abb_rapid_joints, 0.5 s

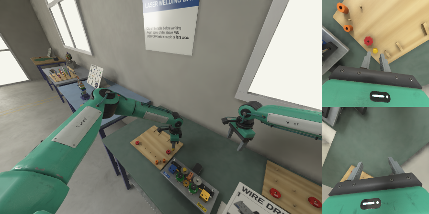R joints 103 40 -114 90 -80 74 -64, 647 -248 191, 0 0 -100, 93 37 0, 78. L joints 93 16 -121 78 100 -61 -18, 649 76 65, -1 0 -100, 97 22 -1, 27. Torso joints 739. Base. Camera 143 22 690, 81 22 -55, 26 -96 0
T_ROB_R: MoveAbsJ [102.7,39.9,-114.4,90.3,-80.5,74.0,-64.4], vmax, fine, tool0;
T_ROB_R: g_MoveTo 78.2;
T_ROB_L: MoveAbsJ [93.2,16.4,-120.9,78.5,100.1,-61.2,-18.5], vmax, fine, tool0;
T_ROB_L: g_MoveTo 26.9;
Set_torso [739.2];
Set_base [0.0,0.0,0.0];

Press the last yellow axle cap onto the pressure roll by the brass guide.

T_ROB_R: MoveAbsJ [102.8,39.9,-114.4,90.2,-80.4,74.1,-64.5], vmax, fine, tool0;
T_ROB_L: MoveAbsJ [91.8,15.4,-122.0,77.2,99.8,-59.5,-18.6], vmax, fine, tool0;
Set_torso [737.5];
Set_base [0.0,0.2,0.0];
